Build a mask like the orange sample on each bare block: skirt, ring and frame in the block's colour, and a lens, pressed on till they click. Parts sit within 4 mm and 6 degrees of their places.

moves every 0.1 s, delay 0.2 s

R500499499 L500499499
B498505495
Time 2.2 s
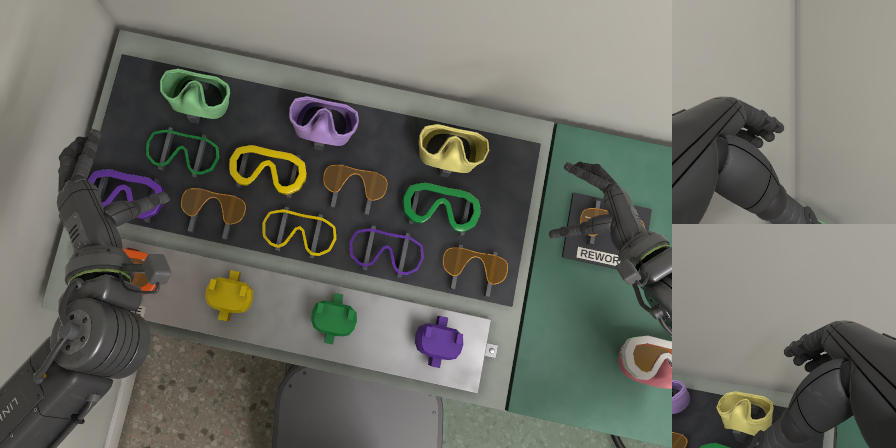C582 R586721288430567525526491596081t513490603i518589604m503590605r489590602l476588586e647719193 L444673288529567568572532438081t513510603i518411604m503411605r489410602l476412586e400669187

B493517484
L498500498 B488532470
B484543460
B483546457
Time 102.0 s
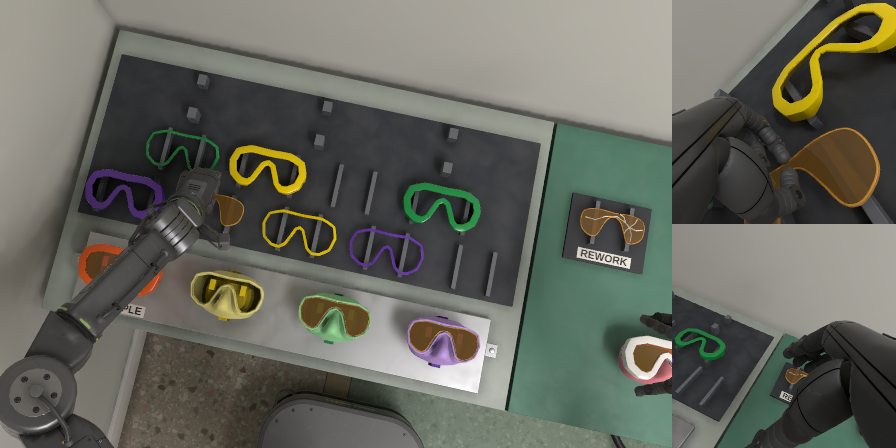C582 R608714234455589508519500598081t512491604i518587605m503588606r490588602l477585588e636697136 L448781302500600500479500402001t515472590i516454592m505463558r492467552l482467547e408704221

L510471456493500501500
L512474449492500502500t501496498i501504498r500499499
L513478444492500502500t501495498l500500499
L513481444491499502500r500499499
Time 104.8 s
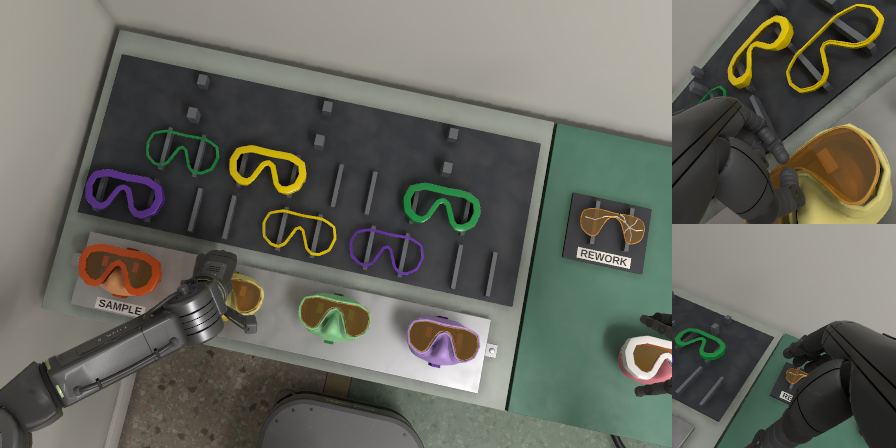C582 R608713234455589508519500598081t512491604i518587605m503588606r490588602l477585588e636697136 L457770262492598481484480403001t515471590i516453592m505463555r492465549l482466545e396699208

Lt500501500m500500499r500500499
Lt500502500i500497500
Lt500503500i499497500
Lt500504500i499495500
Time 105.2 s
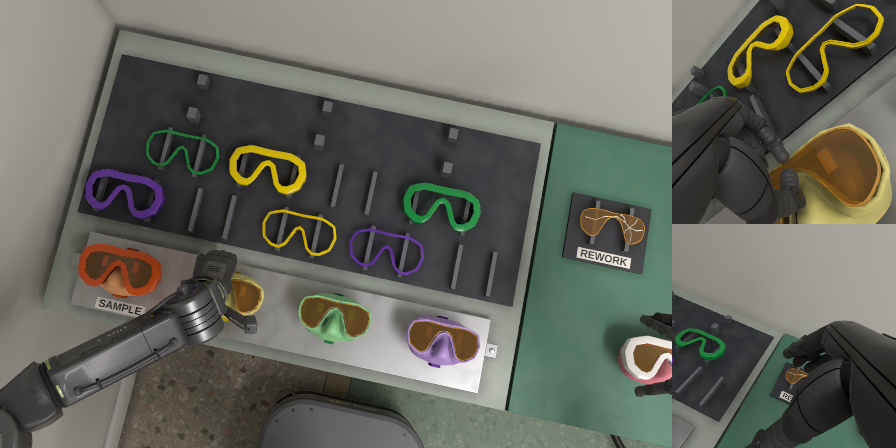C582 R608713234455589508519500598081t512491604i518587605m503588606r490588602l477585588e636697136 L457770262492598481484480403002t515473591i516453591m505463555r492465549l482466545e396699208

Lt500502500
L499499499i499497501
L499493499t500499500i500498500m500500503r500500502l500500501
L499487499500500499500i500499500m500500505l501501503
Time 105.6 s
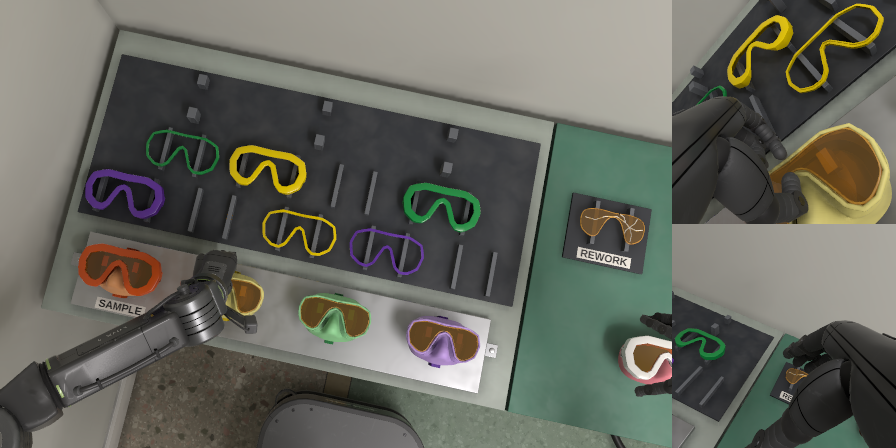C582 R608714234455589508519500598081t512491604i518587605m503588606r490588602l477585588e636697136 L457770262492598481484480403008t514476590i515449591m505463555r492465549l482466545e396699208

L499482499503500495500m500500505r500502503
L498482498505501490500m500500504r500502503l501501503
L498486498508502486500m500500503r500501503
L497491497509502483500
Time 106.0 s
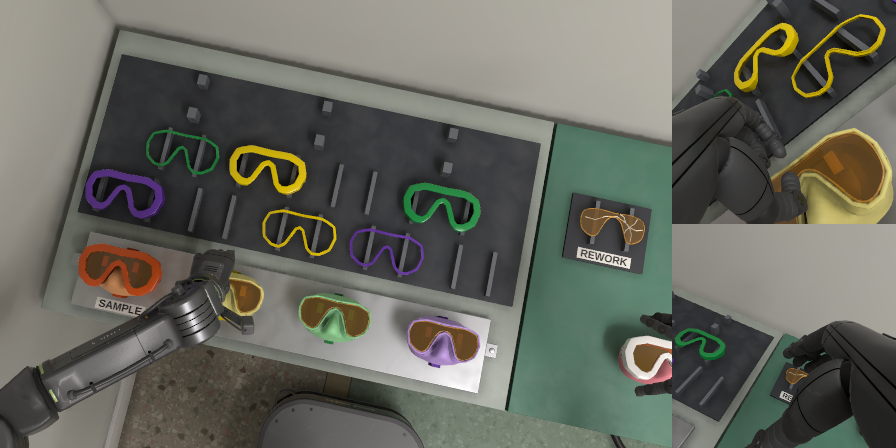C582 R608714234455589508519500598081t512491604i518587605m503588606r490588602l477585588e636697136 L457765262495598482484482403007t514475590i515447591m505463560r492466552l482467548e395699206

L497495497509502482500l500500501
L497496497509502481500r500500501
L497497498509502481500r500500501
L497497498510502481500
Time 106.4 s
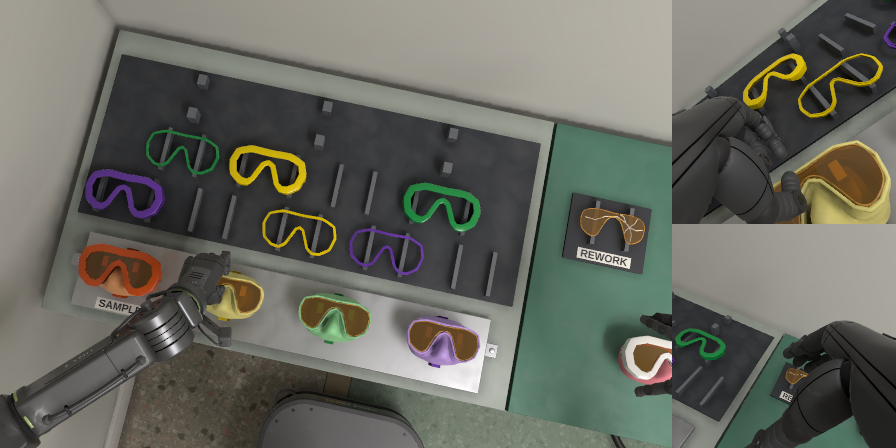C582 R608713234455589508519500598081t512491604i518587605m503588606r490588602l477585588e636697136 L457762262512599491479494402007t514475590i515447591m505463562r492467554l482467550e388702197

L497498498510502482500
L497499497510502482500
L497500497510502482500
L497501497509502482500
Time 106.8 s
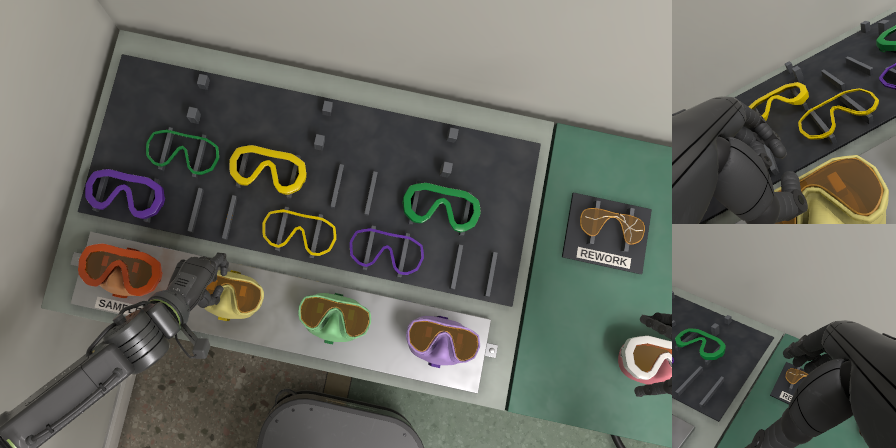C582 R608713234455589508519500598081t512491604i518587605m503588606r490588602l477585588e636697136 L457761262534594501477510403007t514475590i515447591m505463562r492467555l482467550e384706187

L498501498506501488500
hold
L500500499501500498500
hold
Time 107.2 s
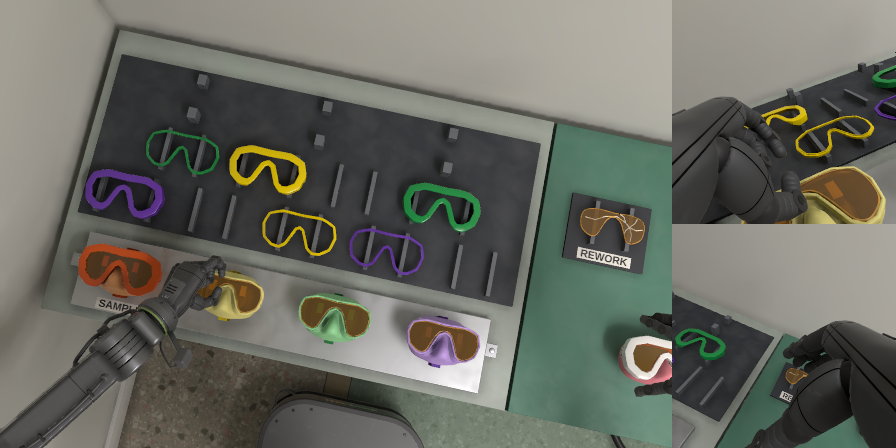C582 R608713234455589508519500598081t512491604i518587605m503588606r490588602l477585588e636697136 L456761261553584510479525406007t514475590i515447591m505463562r492467555l482467550e382708181

hold
hold
Lt510495502i499495504m500500504r500500502
Lt529481499i497469508m499491527r500500514l500501503
Lt539466490i502448500m497455543r497478540l497494524
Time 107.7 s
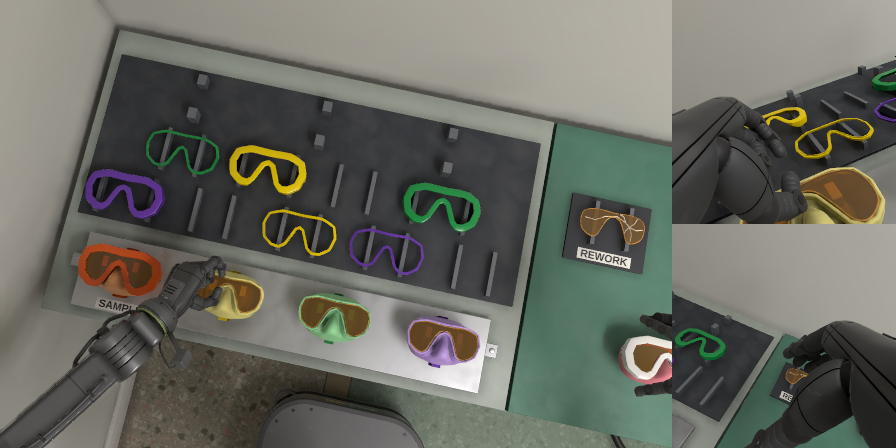C582 R608713234455589508519500598081t512491604i518587605m503588606r490588602l477585588e636697136 L457761261554584511479525406007t515475591i515447592m505463562r492467555l482467550e382708180

Lt531455478i504443487m498418526r494435540l489464537
Lt509454470i507461482m500417497r493417516l482436522
Lt494467477i507482487r497434491l486436499
Lt489482488i505497498m501488492r499471485l495464489
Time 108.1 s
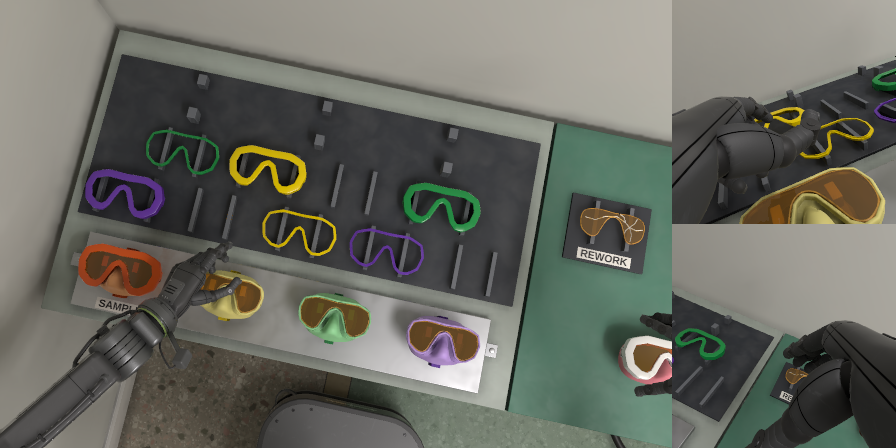C582 R608713234455589508519500598081t512491604i518587605m503588606r490588602l477585588e636697136 L457761261554584511479525406028t557438579i516390591m503406606r487430602l475453583e382708180

Lt493496499i500510510m500505504r500492493l500492495
Lt497511508i493534522m499537517r501516509l500504503
Lt492524511i493560523m500573501r503558510l506534510
Lt483535508i496566512m501577470r506580483l513560493
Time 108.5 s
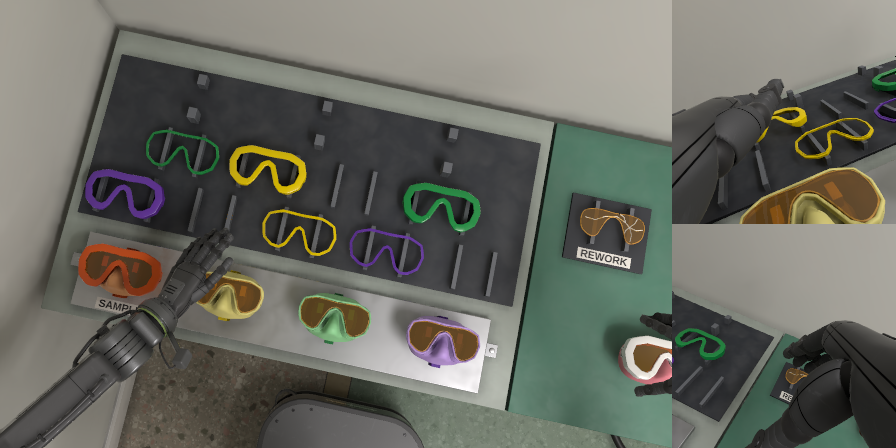C582 R608713234455589508519500598081t512491604i518587605m503588606r490588602l477585588e636697136 L457761261554584511479525406019t548414563i520386589m504380594r485383587l466403578e382708180

Lt475537498i499545502m502551461r505563461l514557471
Lt479528494i500521498r504528459l515530464
Lt487516496i500508498r501505479l507506477
Lt495506499i500503499m500501495r500500493
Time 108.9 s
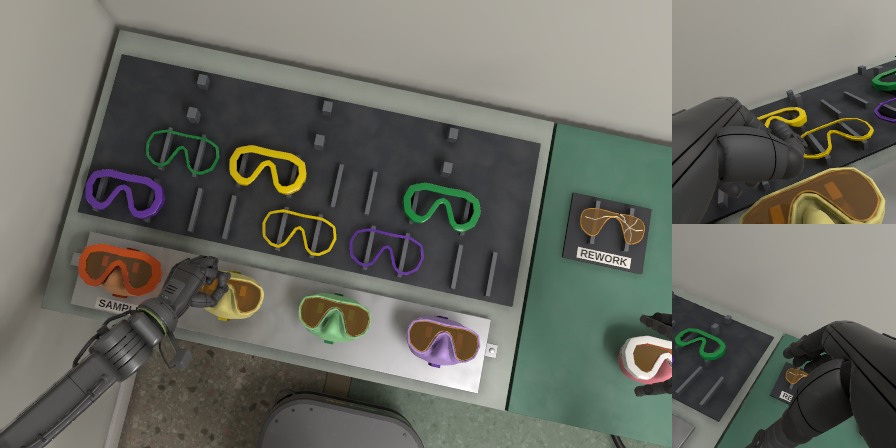C582 R608713234455589508519500598081t512491604i518587605m503588606r490588602l477585588e636697136 L457761261554584511479525406000t532446573i514451607m504461575r491462578l475462574e382708180

L500501500t499502499i500503499m500500496r500500497l500500497
L500506500501499500500t499501499i500502499
L500511500t499501499r500500499
L500513499i500499500m500500499
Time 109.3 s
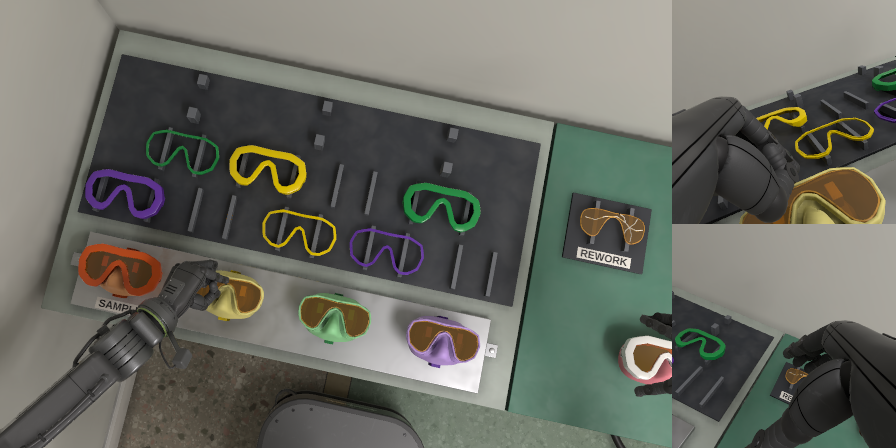C582 R608713234455589508519500598081t512491604i518587605m503588606r490588602l477585588e636697136 L457762261554584511479525406000t520462568i514459605m505463564r492466556l481468550e382708181

L500513499t499500500i500499501
L500512499
L500511498
L500509498t499500500
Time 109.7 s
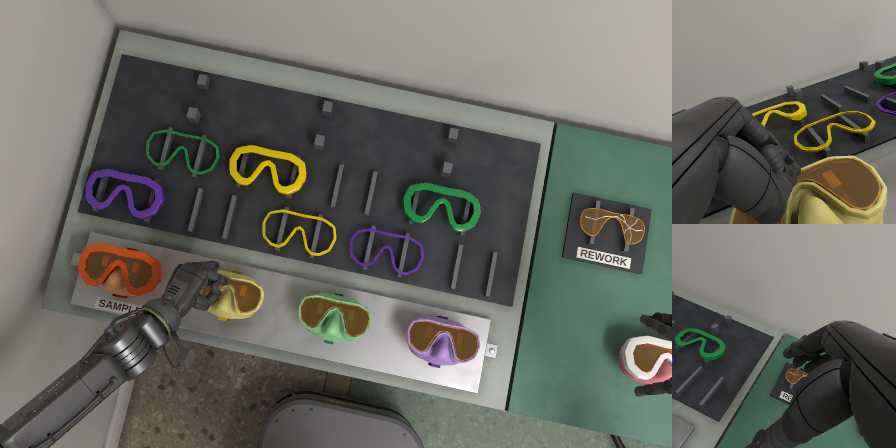C582 R608713234455589508519500598081t512491604i518587605m503588606r490588602l477585588e636697136 L457766262554584512480526406000t519463568i515461604m505463562r492466555l481467550e383708182

L500511498
L500513499
L499513500
L499514500i499500500
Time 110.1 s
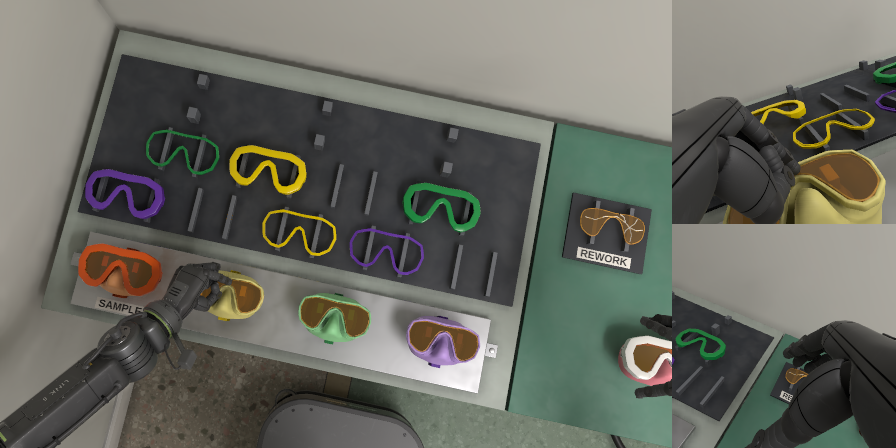C582 R608713233455589509519500598081t512491604i518587605m503588606r490588602l477585588e636697136 L457767261554583513480528406000t518463568i515460605m505463562r492466555l481467550e383708184

hold
Li499502499
Li500501500
hold
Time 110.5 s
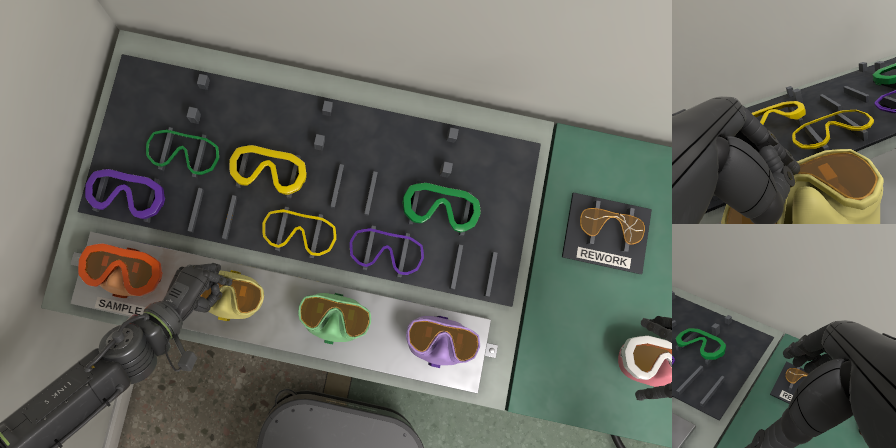C582 R608713233455589509519500598081t512491604i518587605m503588606r490588602l477585588e636697136 L457768261554583514480529406000t518463568i514459605m505463562r492466555l481467550e383708184

L499511501i500502499
L499501502
L501491505496499501500
L511486516493494501500i500501500
L523485527490490501500i500501500e514495535
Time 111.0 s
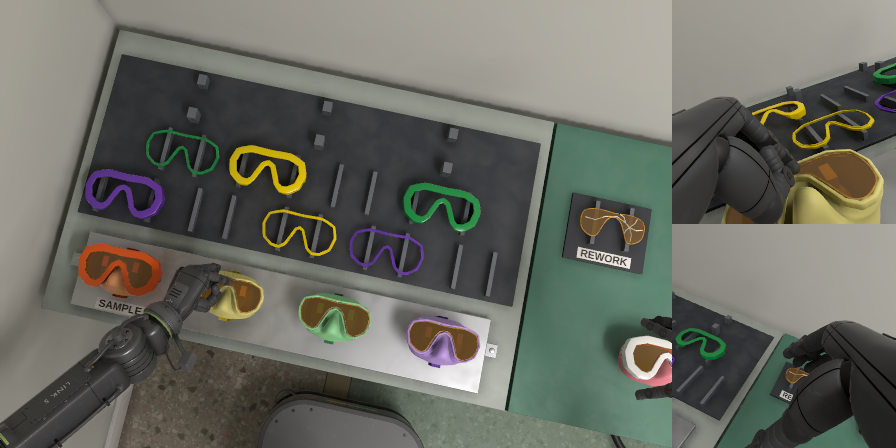C582 R608713233455589509519500598081t512491604i518587605m503588606r490588602l477585588e636697136 L457767261554583513480528406000t518463568i514459605m505463562r492466555l481467550e383708184

Re501502501 L533496535488485501500i500499500e523497554
L536509540487483501500
L536518541487483501500
L533520539488484501500
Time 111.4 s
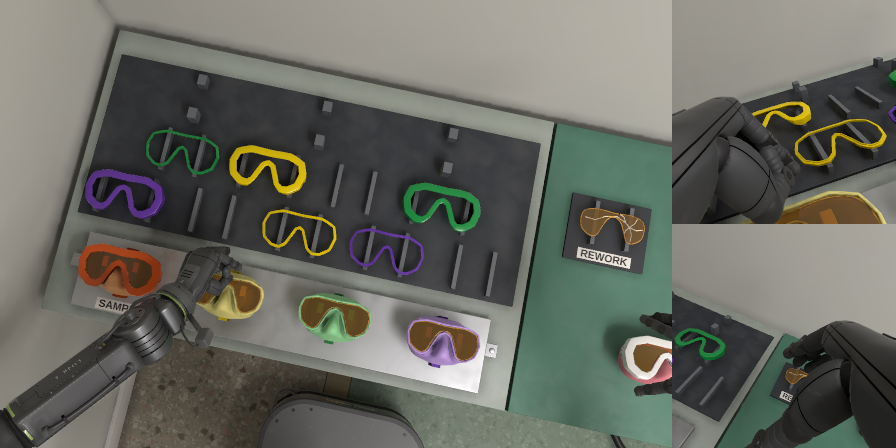C582 R608713234455589508519500598081t512491604i518587605m503588606r490588602l477585588e636697136 L463764269552585509489517402000t518463568i515460604m505463562r492466555l481467550e387707193

L527517531490487501500i500499500
L520513523492490501500
L512507513496494501500i500499500
L505503506i500499500
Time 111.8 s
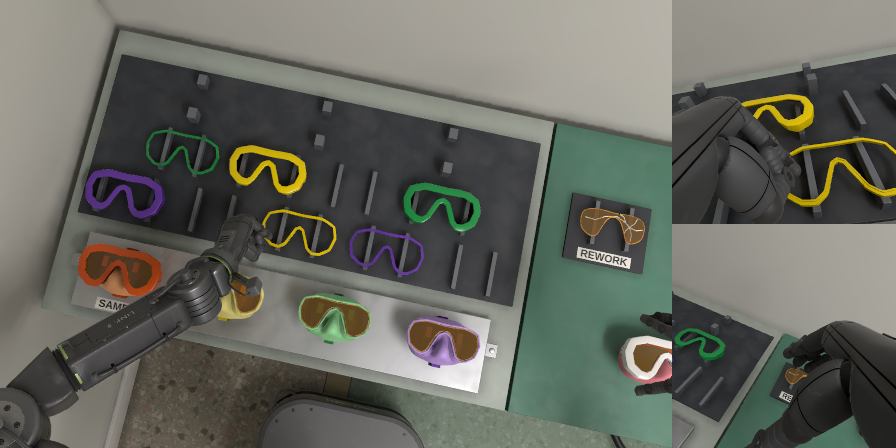C582 R608714234455589508519500598081t512491604i518587605m503588606r490588602l477585588e636697136 L474770282550587506506503400000t517463568i515462604m505463562r492466555l481467550e399708212

hold
L499500499500499500500i500499500
L499500499
Li500499500
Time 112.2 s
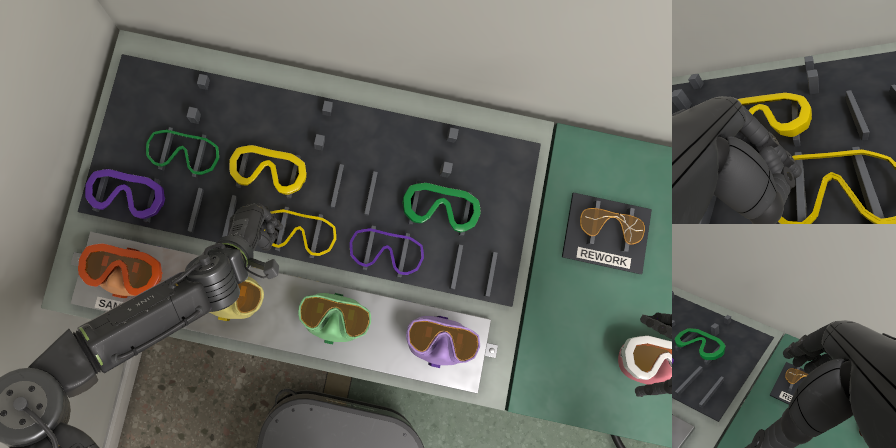C582 R608713234455589508519500598081t512491604i518587605m503588606r490588602l477585588e636697136 L478773286548587505513498401000t517463568i515463604m505463562r492466555l481467550e404708217

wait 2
Lt500499502i499497501
Lt500500513i498484504
Lt498514531i497466504
Lt496538534i497458501l501500500
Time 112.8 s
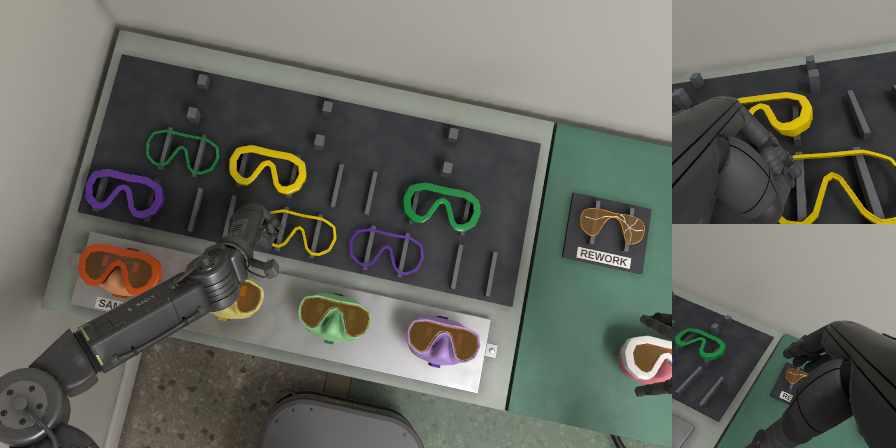C582 R608713234455589508519500598081t512491604i518587605m503588606r490588602l477585588e636697136 L478773286548587505514498401000t517464568i515463604m505463562r492466555l481467550e404709217

Lt496544523i499460497
Lt497532508
Lt499517499
Lt500508499
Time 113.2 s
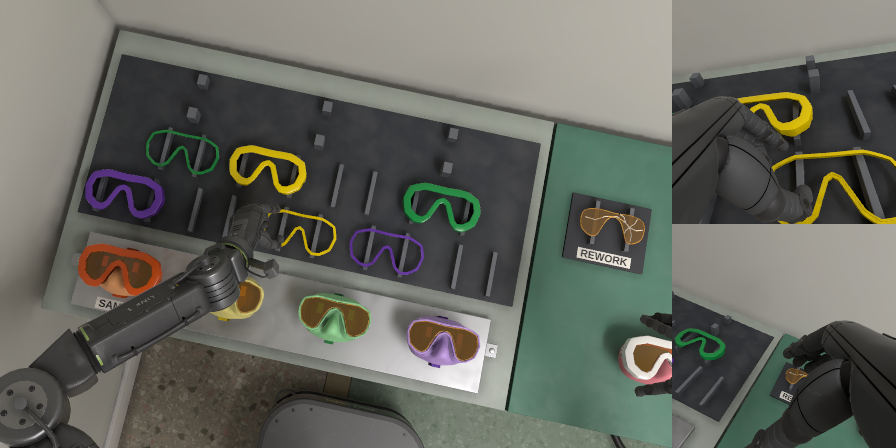C582 R608713234455589508519500598081t512491604i518587605m503588606r490588602l477585588e636697136 L478773286548587505514498401025t515484602i512430608m505463562r492466555l482467550e404709217

hold
Lt500499500i500501500
L499505499
L499514499t500484504i501514504m500500499r500500499l500500499
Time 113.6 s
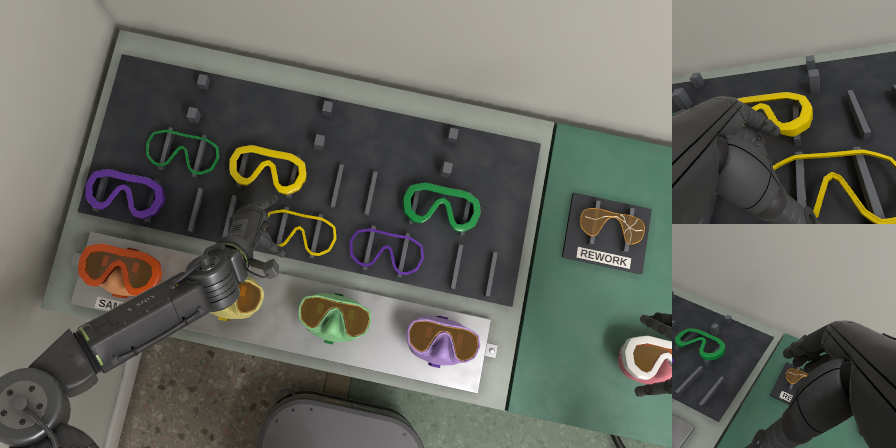C582 R608713234455589508519500598081t512491604i518587605m503588606r490588602l477585588e636697136 L478773286548587505514498401061t513511603i513411604m505463562r492466555l482467550e404709217

L499520499t500497501i500501500m501500500r500500501l501500500e506507505
L499520499t500489502i500511502m500500499r500500499
L500516499t501477501i501524500m500500497r500500498l500499498
L500511499t500505499i500493498m500500501r500500501l500500501
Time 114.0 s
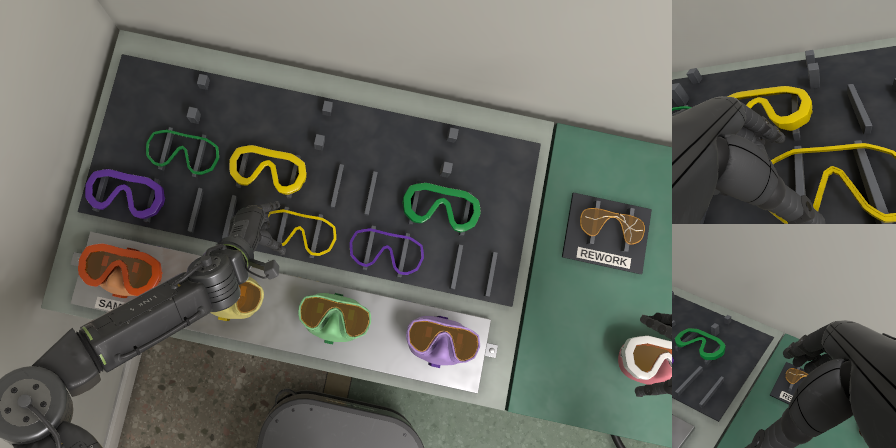C582 R608713234455589508519500598081t512491604i518587605m503588606r490588602l477585588e636697136 L478777286548587505514498401046t513501606i513422607m505463562r492466555l482467549e404710217

L500508499t499509498i499486497r500500501l500500501
Lt498511498i499482496m500500502
L500503500t499506498i500490497
Lt500501499i500498499
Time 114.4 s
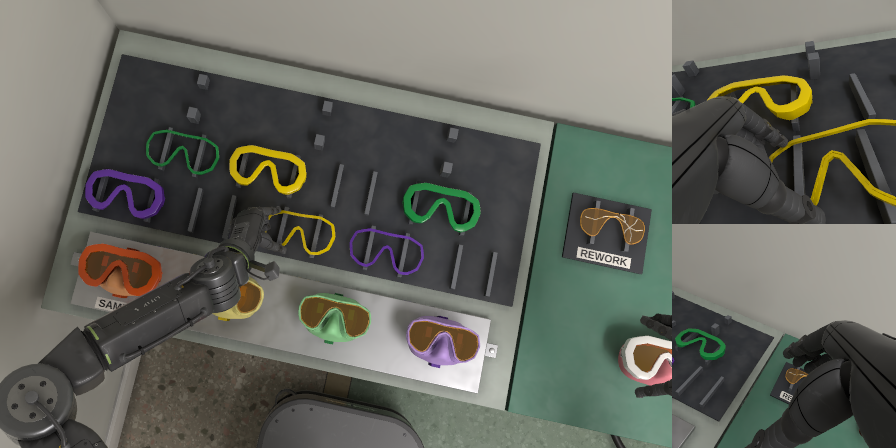C582 R608713233455589508519500598081t512491604i518587605m503588606r490588602l477585588e636698136 L478781286548587505514498401046t514502606i513423607m505464562r492466555l482467550e405712218

Lt500499500
Li500502501
hold
hold
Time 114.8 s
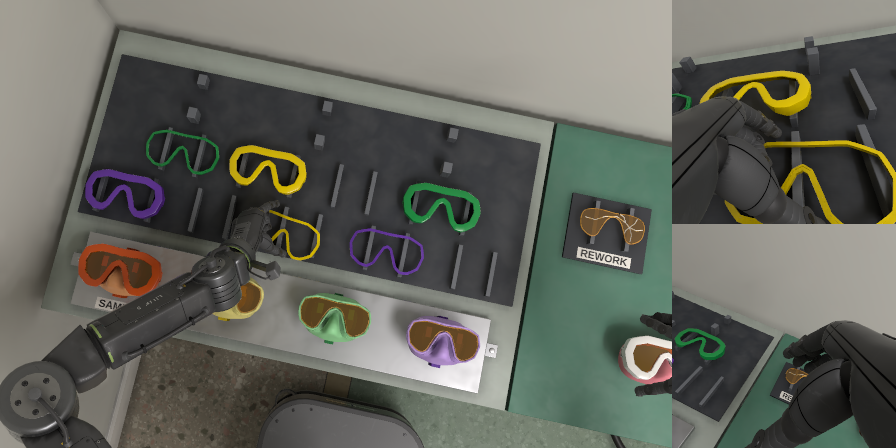C582 R608714234455589508519500598081t512491604i518587605m503588606r490588602l477585588e636698136 L478782286548587505514498401055t513507604i513414605m505463562r492466556l482467550e405712218

hold
L500493499
L499486499500501500500
L494478500500503499500
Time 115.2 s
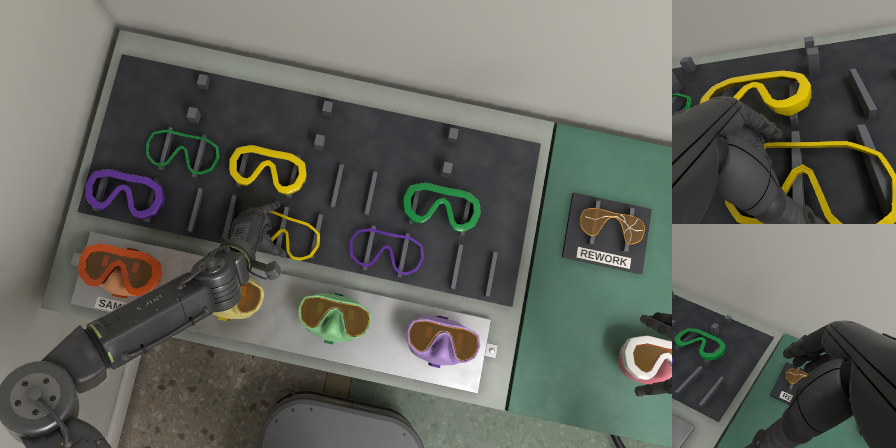C582 R608714234455589508519500598081t512491604i518587605m503588606r490588602l477585588e636698136 L478782286548587505514498401054t513506604i513415605m505463562r492466556l482467550e406712218

L488476500500506497500
L481482500501510495500
L477491500501511494500
L482497501501509495500
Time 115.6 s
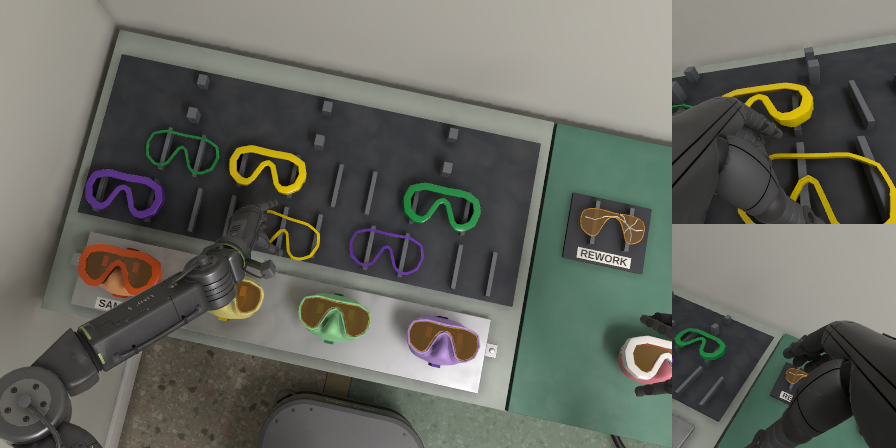C582 R608714234455589508519500598081t512491604i518587605m503588606r490588602l477585588e636698136 L476776286549587503510498401054t513506604i513416605m505463562r492466556l482467550e403709216

L490499501
hold
hold
hold
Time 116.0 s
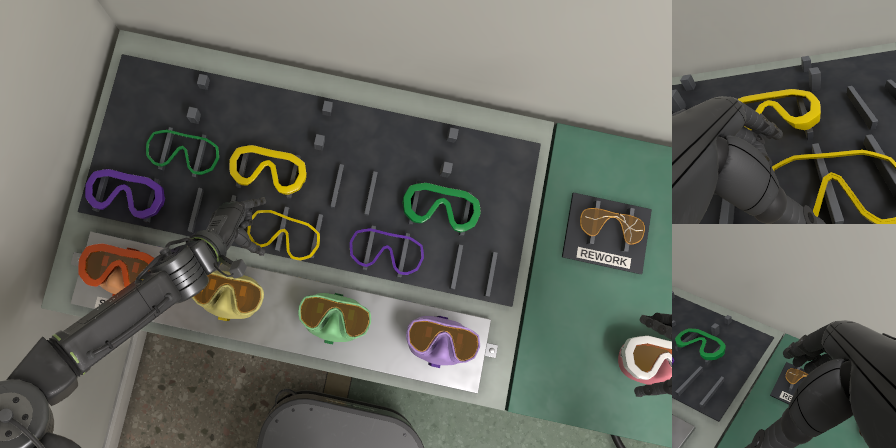C582 R608713234455589508519500598081t512491604i518587605m503588606r490588602l477585588e636698136 L470774287555584498499499400054t513506604i513416605m505463562r492466556l482467550e400706213

L501509498500499501500
L501518497
L502522498
L501519499
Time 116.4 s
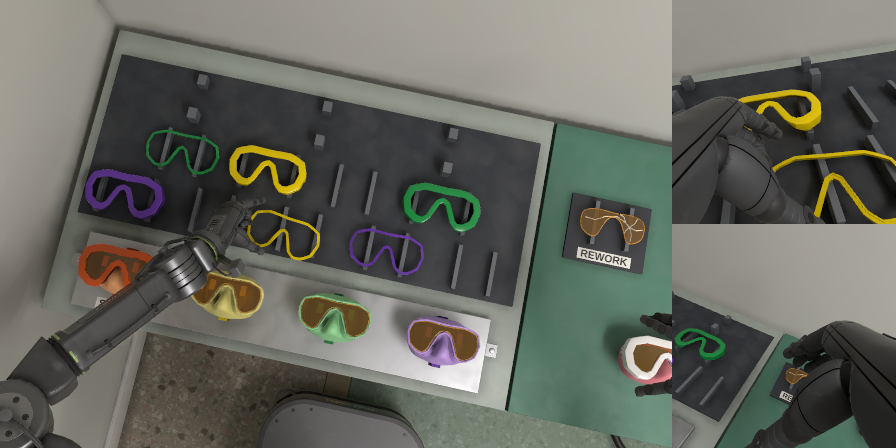C582 R608713234455589508519500598081t512491604i518587605m503588606r490588602l477585588e636698136 L470774287554584498499499400054t513506604i513416605m505463562r492466556l482467550e400706213

L501514499
L501510499e505503505
Le503501503
hold
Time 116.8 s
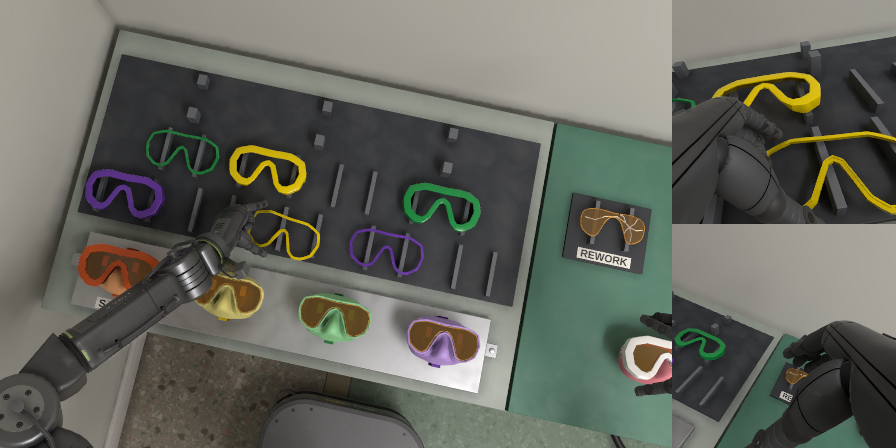C582 R608714234455589508519500598081t512491604i518587605m503588606r490588602l477585588e636698136 L471781286554584499500498400054t513506604i513416605m505463562r492466556l482467550e401710214

L499500499
hold
hold
Lt500496500i500502500
Lt500491500i500507500
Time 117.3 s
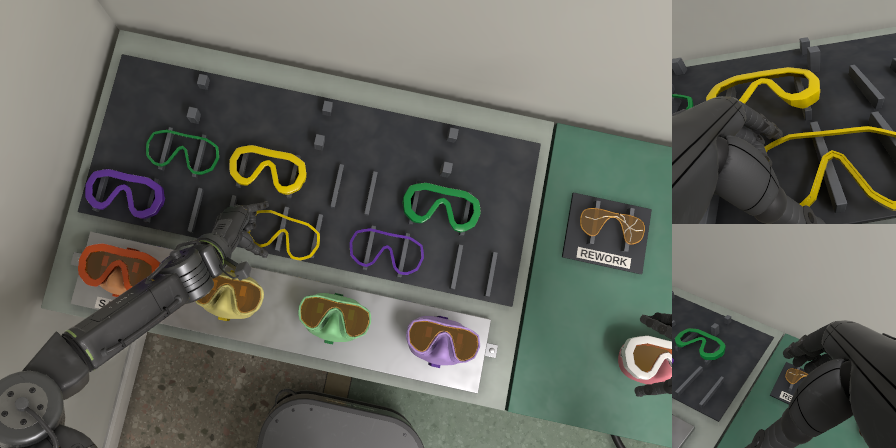C582 R608713234455589508519500598081t512491604i518587605m503588606r490588602l477585588e636698136 L471783286554584499500498400054t513506604i513416605m505463562r492466556l482467550e402711215

Lt500487500i500511500
Li500511500
Lt500497500i500502500
Lt500493501i500506501m500500498r500500498l500500498
Lt501488501i501510501m500500497
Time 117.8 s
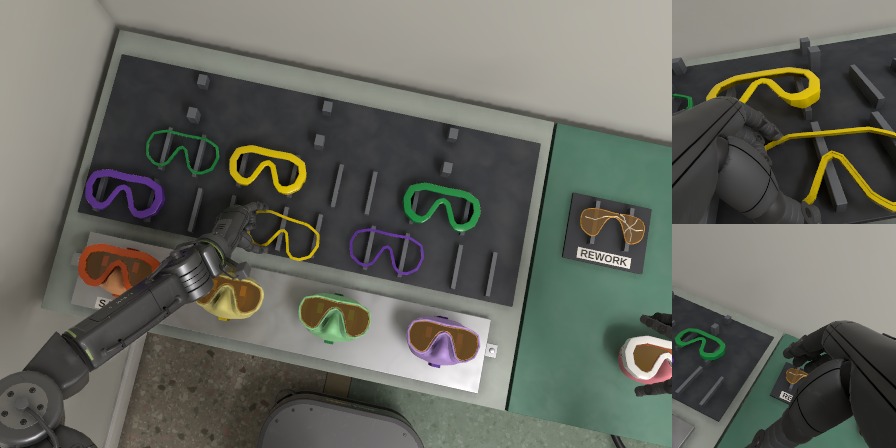C582 R608713234455589508519500598081t512491604i518587605m503588606r490588602l477585588e636698136 L471783286554584499500498400042t513497604i513423605m505463562r492466556l482467550e402711215

L500496499r500500497l501500498
L499492498t501488500i501512500m500500497l501499498
L498486497500499500500i500512500m500500497r500500498
L496479495r500500498l500500498
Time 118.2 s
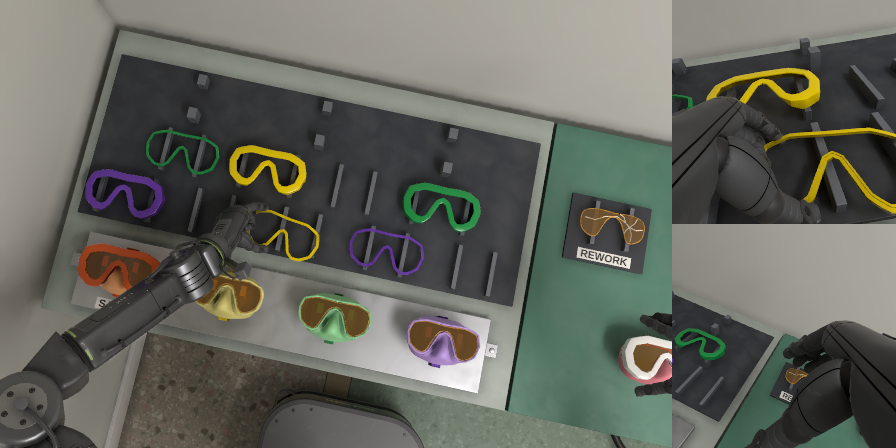C582 R608714234455589508519500598081t512491604i518587605m503588606r490588602l477585588e636698136 L471783286554584499500498400040t513496605i513424606m505463560r492466554l482467548e402710215

L492468489500498501500m500500497r500500498l500500498
L486460482500498501500
L480456474500497502500m500500498r500500498l500500498
L474459467499496502500m500500498r500500498
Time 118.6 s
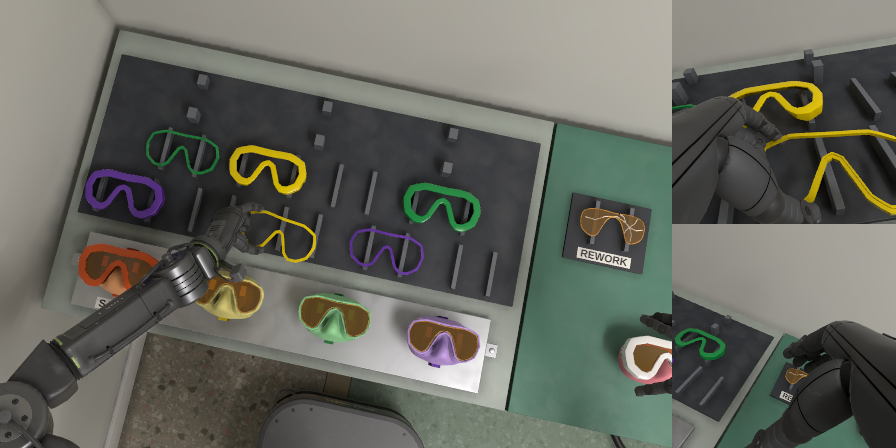C582 R608714234455589508519500598081t512491604i518587605m503588606r490588602l477585588e636698136 L469774284553585500502498400040t513496605i513424606m505463556r492466551l482467546e399708212

L469467461499495503500
L465477457499494503500
L465486457500494503500m500499499r500499499l500499499
L468494461500495502500
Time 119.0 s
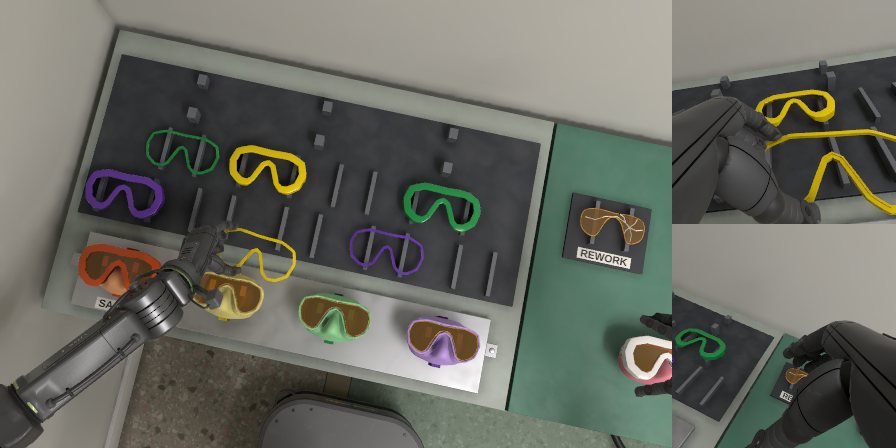C582 R608713234455589508519500598081t512491604i518587605m503588606r490588602l477585588e636698136 L460761273551586502508498400040t513496605i513424606m505463554r492466549l482467544e389704198

L475502469499496502500
L482508478499497501500
L490508487r500499499l500499499
hold
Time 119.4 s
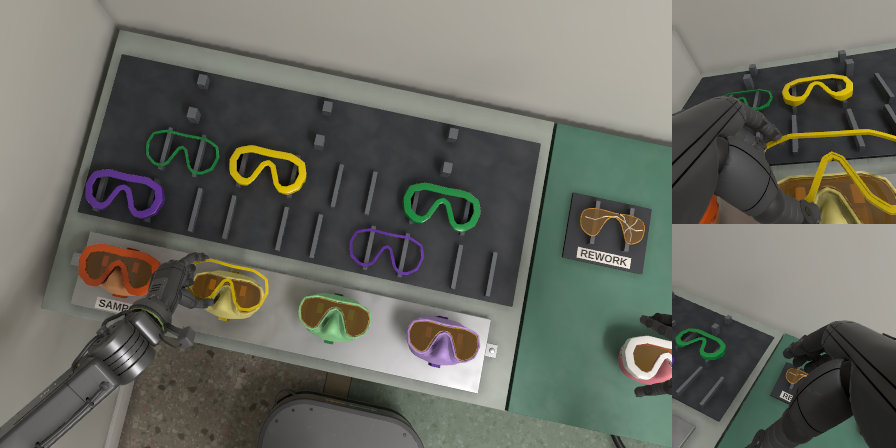C582 R608713234455589508519500598081t512491604i518587605m503588606r490588602l477585588e636698136 L449759261548587506514499401040t513496605i513424606m505462553r492465548l482466543e382707180

hold
hold
hold
L500506498500499498500
L501512498499499497500
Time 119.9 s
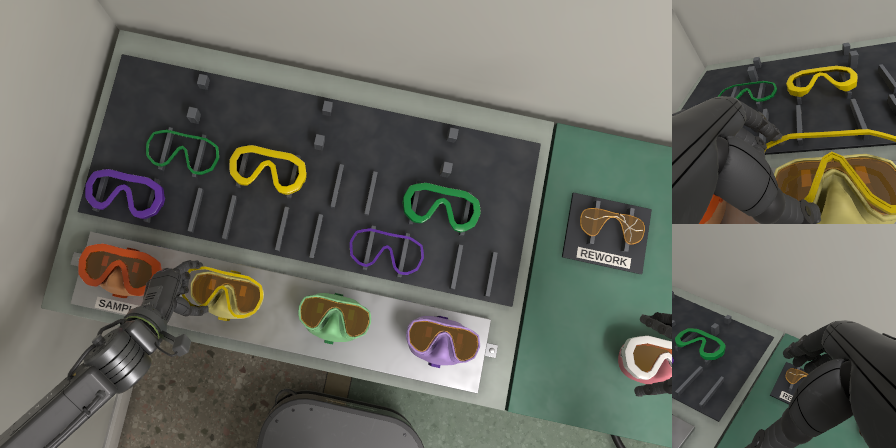C582 R608714234455589508519500598081t512491604i518587605m503588606r490588602l477585588e636698136 L447761259548588506515498401040t513496605i513424606m505462553r492465547l482465543e381708176

L501515498499499497500
L500515499
L500512499
L500509499
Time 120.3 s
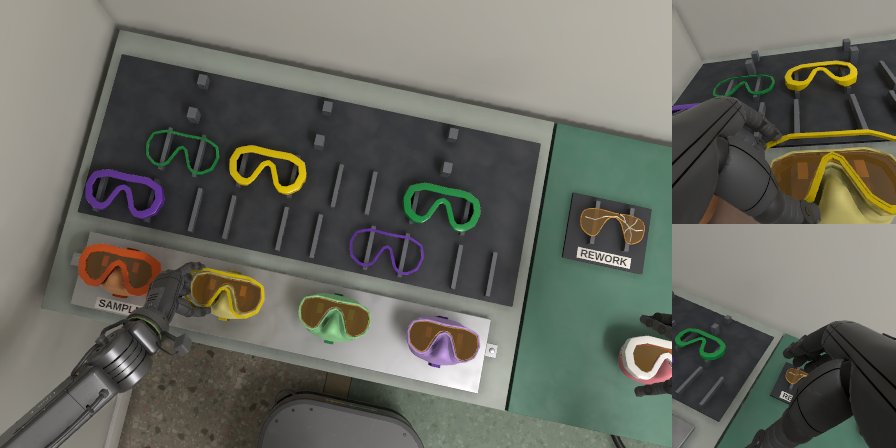C582 R608713234455589508519500598081t512491604i518587605m503588606r490588602l477585588e636698136 L448765258550586505516497401040t513496605i513424606m505462553r492465547l482465543e381708177

L500506499t499489499r499499499
L499504499
hold
L500501499
